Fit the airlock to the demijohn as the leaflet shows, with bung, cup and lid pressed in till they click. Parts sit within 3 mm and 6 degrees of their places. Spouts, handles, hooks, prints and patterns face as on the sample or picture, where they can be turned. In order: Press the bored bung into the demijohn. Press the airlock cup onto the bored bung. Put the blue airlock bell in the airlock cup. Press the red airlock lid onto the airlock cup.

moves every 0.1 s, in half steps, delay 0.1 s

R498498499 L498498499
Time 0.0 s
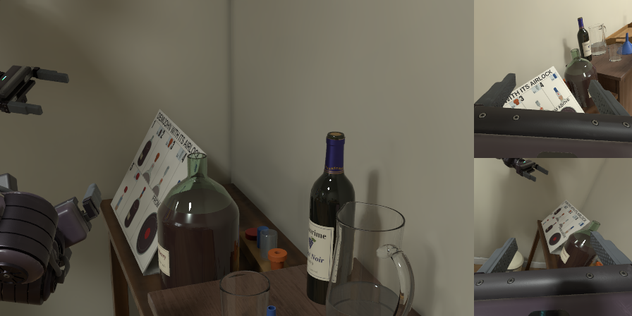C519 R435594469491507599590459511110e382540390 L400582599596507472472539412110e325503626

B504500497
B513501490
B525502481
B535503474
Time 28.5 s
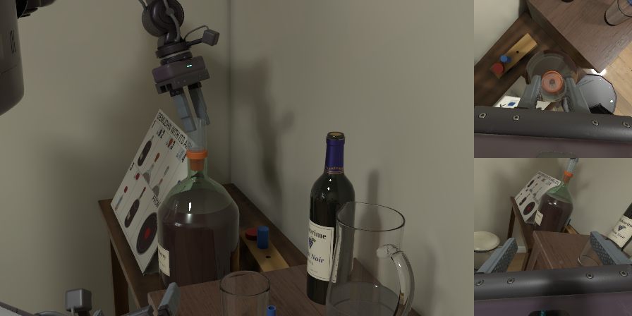C519 R464625457511507599591459493110e397571390 L481588552530594482449500414037e424520628

hold
hold
hold
hold
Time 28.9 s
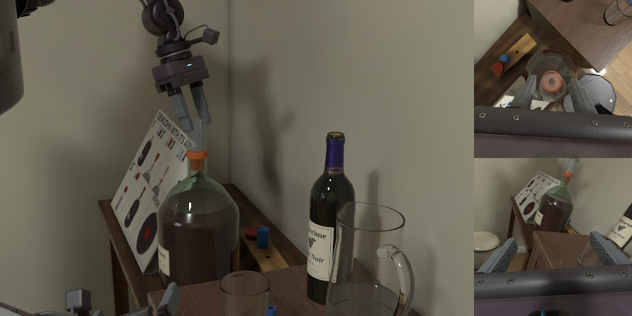C519 R464625457511507599591459493110e397571390 L481587552530594482449500414050e424520628

L500496502
L505478505
L514462512
L536466529502498500500e505484497
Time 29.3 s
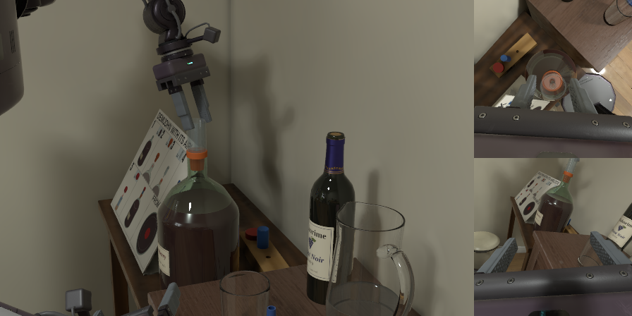C519 R464625457510507599591459493110e397571390 L482585552529594482449500414050e424519627

L560480547502496500500
L571506557500496502500
L568530562500496502497
L560548561502496500500
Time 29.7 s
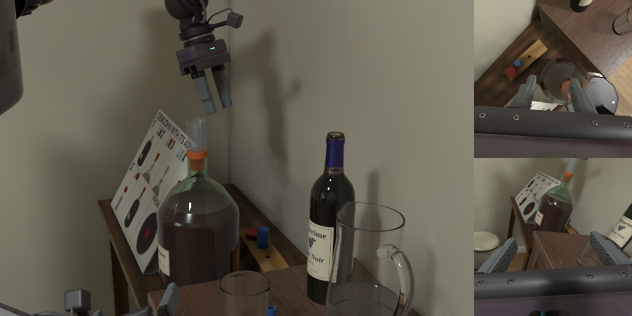C519 R464625457511507599591459493110e397571390 L494581561528594483451500413050e425518627

L552560558502496498500
L545568553500496500500
L540576548500496500500
L534582543
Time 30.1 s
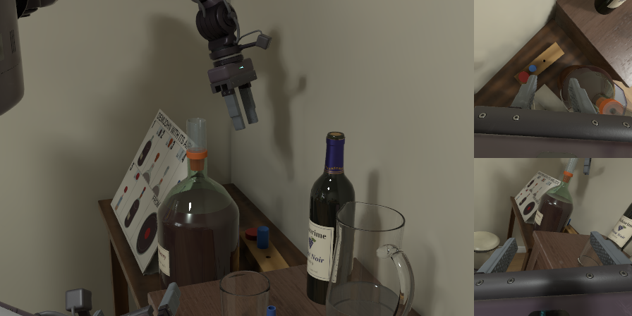C519 R464625457511507599591459493110e397571390 L506594574528595485453499412047e426521627

L527588538502498500500
L520590533e520518489
L514594526500498498500e522518487
L511594522500498498500e522528485
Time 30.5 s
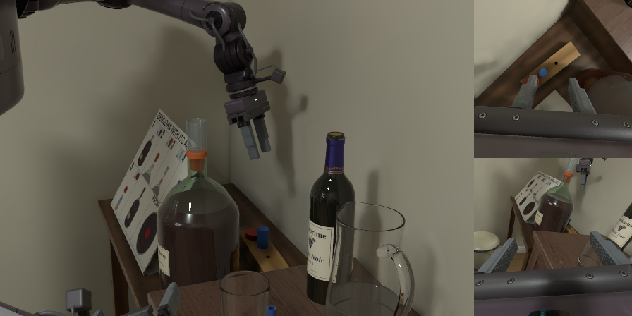C519 R464625457511507599591459493110e397571390 L513614583527595486455500411047e430525625

L508596517500498500500e527538480
L505594511e527536478
L501586506
L499568504
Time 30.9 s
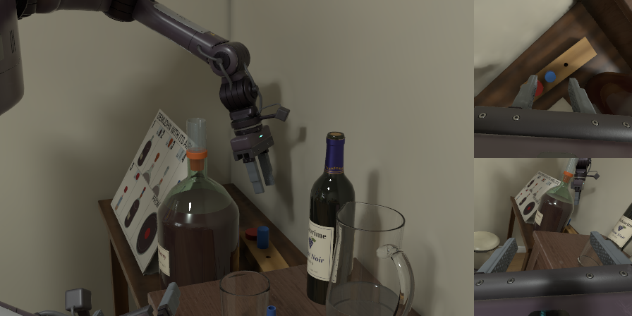C519 R464625457511507599591459493110e397571390 L516635587527595486456500410047e435532621

L498548500
L496524499
L496506499
hold
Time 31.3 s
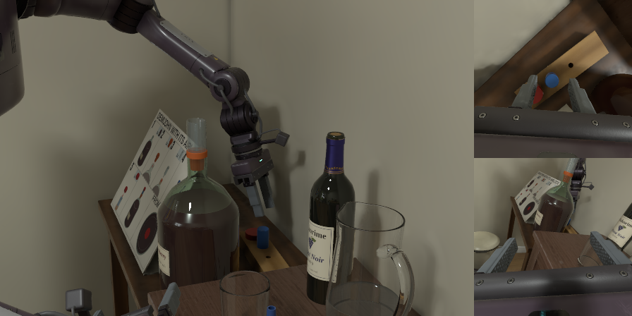C519 R464625457511507599591459493110e396571390 L516647587527595486456500410047e438537618

hold
hold
L500498500
hold
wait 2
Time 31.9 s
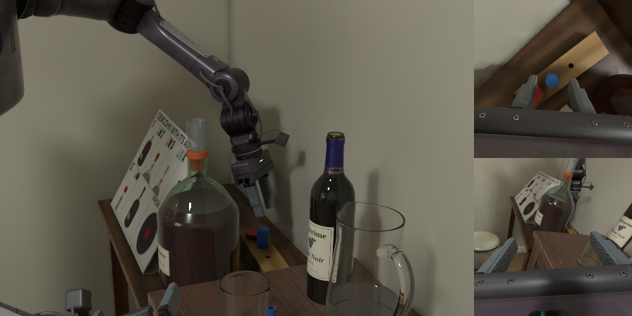C519 R464625457510507599591459493110e397571390 L516647587528595486456500410047e438537618

L498518500
L500536500
L498542500
L498536500
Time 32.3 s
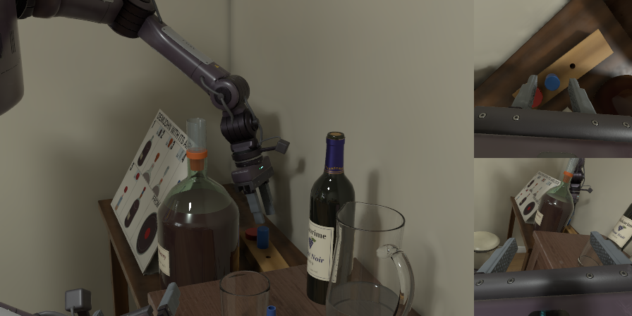C519 R464625457511507599591459493110e397571390 L516652587528595486456500410047e439539616

L496526499
L498518500
hold
hold
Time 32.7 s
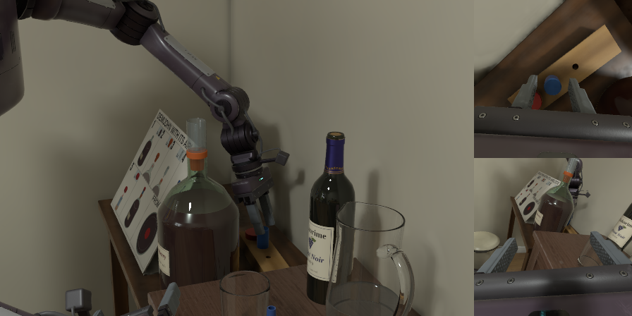C519 R464625457511507599591459493110e396571390 L516658587528595486456500410047e441543614

L498498500
L498498500500498500477
hold
hold
hold
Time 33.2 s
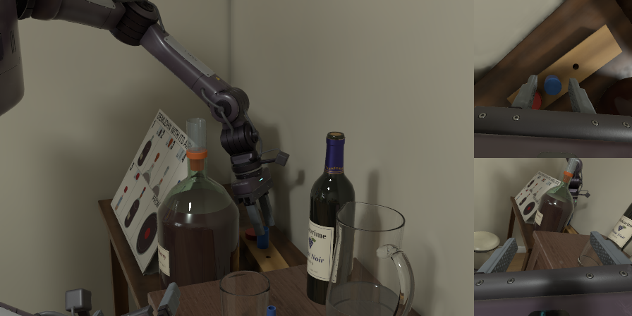C519 R464625457510507599591459493110e396571390 L516658587528595486457500410047e441543614

hold
hold
L498492500
L498482500
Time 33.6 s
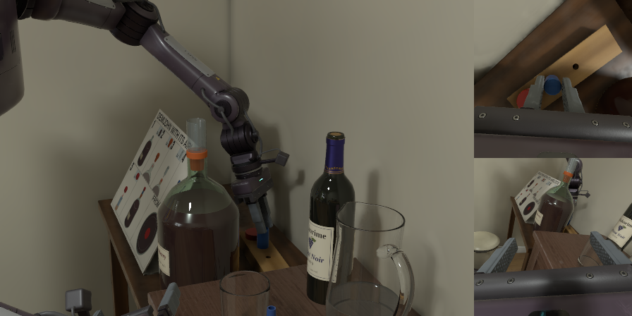C519 R464625457511507599591459493110e397571390 L516658587528595486457500410026e441543614

L498470500
L498460500
L498460500
L498470502
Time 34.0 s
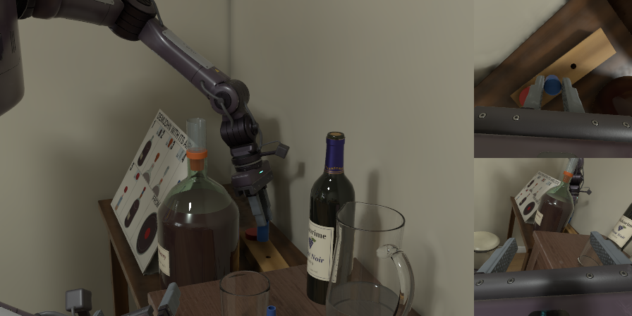C519 R464625457510507599591459493110e397571390 L516652587528595486457500410026e439540616

L498482500
L498492500
hold
hold
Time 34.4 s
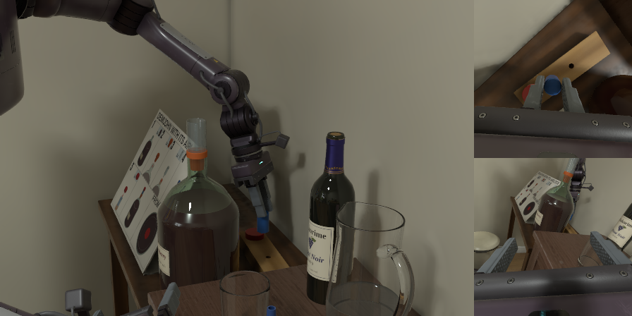C519 R464625457510507599591459493110e397571390 L516648587528595486457500410026e438538617

L498476500
L498450500
L496426497
L493412495
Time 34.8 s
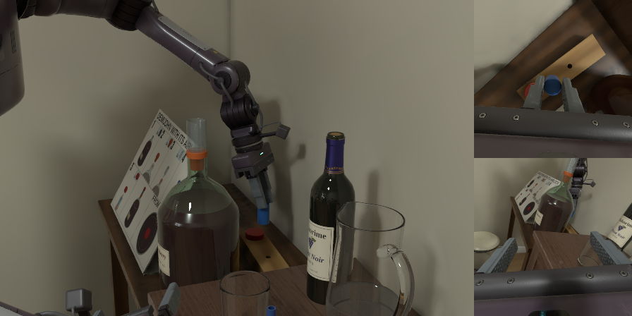C519 R464625457510507599591459493110e397571390 L516640587528595486457500410026e437536619

L491402493
L490400488e482462516
L486400484e484466512
L482402481e486470510
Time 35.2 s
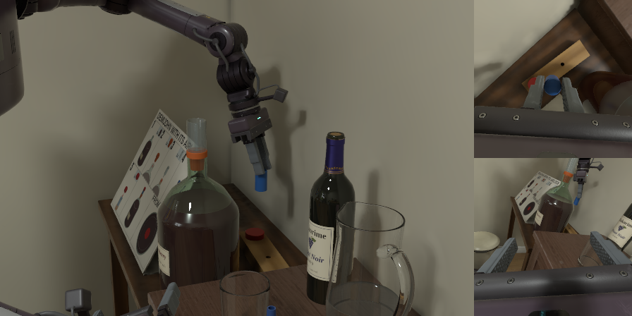C519 R464625457510507599591459493110e397571390 L514619585528595486457500410026e431528624

L477404479
L471406476
L468408471
L464410467
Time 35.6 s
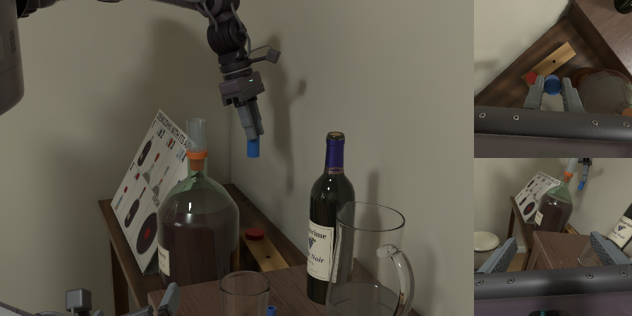C519 R464625457510507599591459493110e397571390 L509598580528595486457500410026e427522627

L459416462502500500500
L453420459
L448424456e496474501
L442430455e494460499
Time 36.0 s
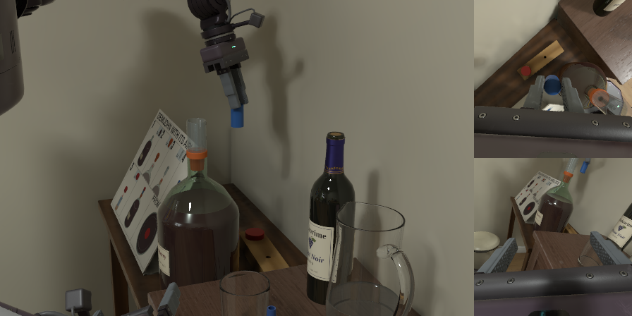C519 R464625457510507599591459493110e397571390 L500580572528595487457501410026e424518628

L440440455e497458495
L440452455e494462497
L449470462e497468495
L462486472e496478499
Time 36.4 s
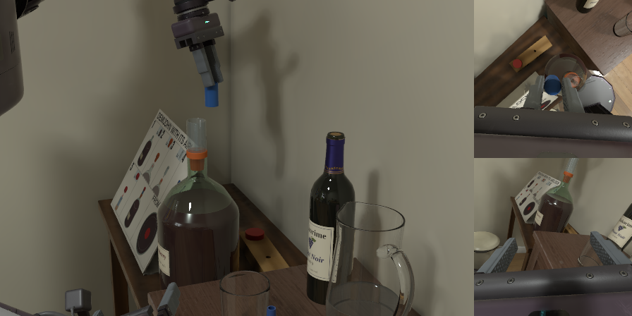C519 R464625457510507599591459493110e397571390 L487568562529595487457501410026e422510628

L478496487e498486498
L492498497e502496498
hold
hold
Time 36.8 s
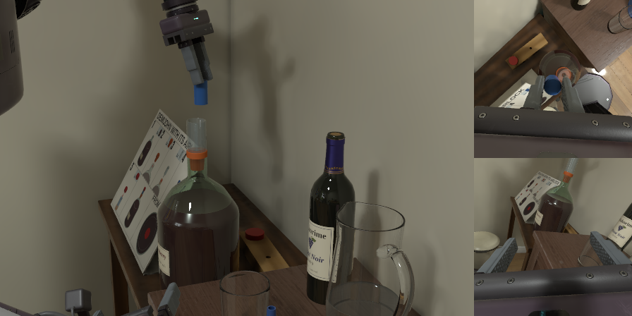C519 R464625457510507599591459493110e397571390 L484567560528595487457501410026e421507627

hold
hold
hold
L496500501
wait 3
L494502485
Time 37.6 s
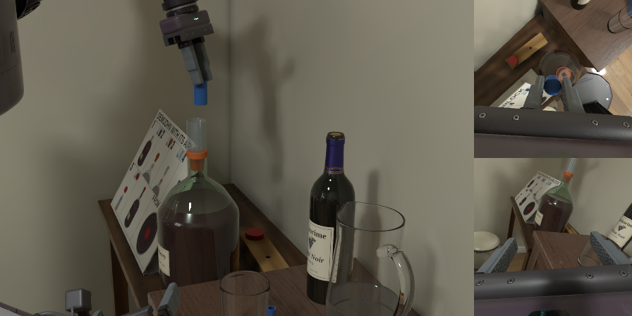C519 R464625457511507599591459493110e397571390 L483567560528595487457500410026e421507627

L492504473e516478488
L490508468e516470486
L492510473e514474488
L493512481e511484492
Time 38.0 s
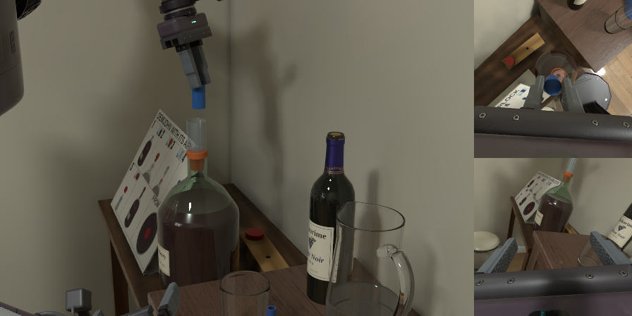C519 R464625457511507599591459493110e397571390 L482568555528595487457501410026e423504626

L495514489
L497514495
L496516497
L496518499
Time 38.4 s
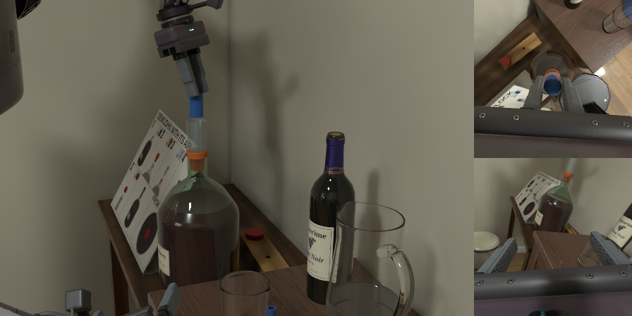C519 R464625457510507599591459493110e397571390 L482571552528595487457501410026e425502624

L498522502
L498528502
L498530500
L498528500
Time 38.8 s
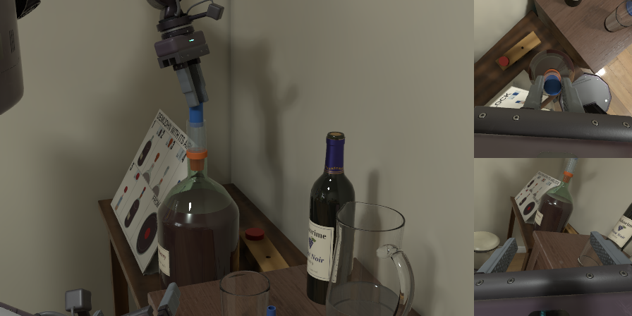C519 R464625457511507599591459493110e397571390 L482577552528595487457501410026e426504624

L498526502
L498518502
L496510501
hold
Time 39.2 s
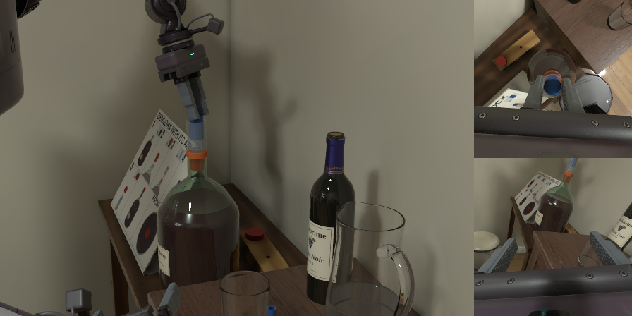C519 R464625457511507599591459493110e397571390 L482582552528595487457500410026e427506624

hold
hold
L498498500500502500513
hold
hold
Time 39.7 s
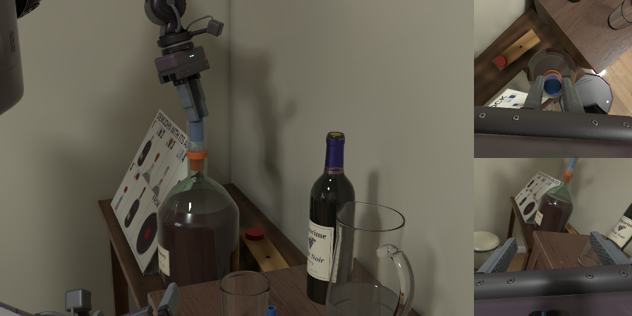C519 R464625457510507599591459493110e397571390 L482583552528595487456500410026e427506625

hold
hold
hold
L505490507500500500527
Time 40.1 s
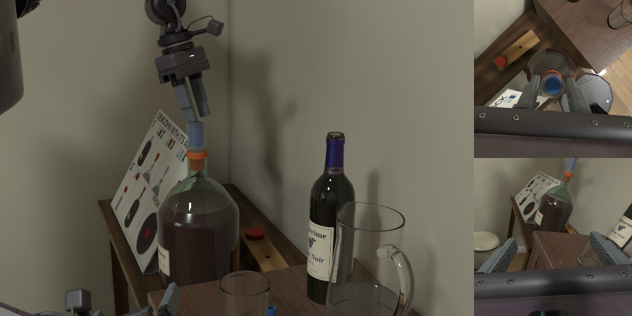C519 R464625457511507599591459493110e397571390 L482583552528595487456500410039e427506625

L514476514
L532472533
L551484554
L559504567e489506507
